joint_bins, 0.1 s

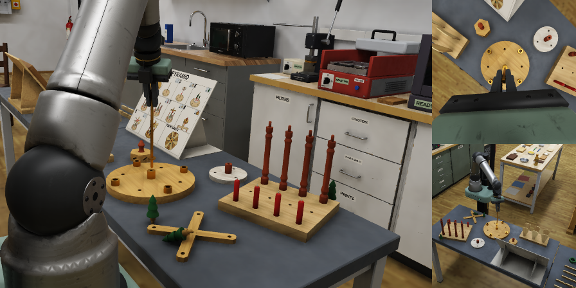R joints -36 31 23 86 -19 48 19, 438 489 249, 21 22 -95, 71 -71 0, 7. Torso joints 502. Base. Camera -90 -484 494, 58 75 -31, 80 -60 5

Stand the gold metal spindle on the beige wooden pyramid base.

127 128 128 128 128 127 129 0 128 128 128 128
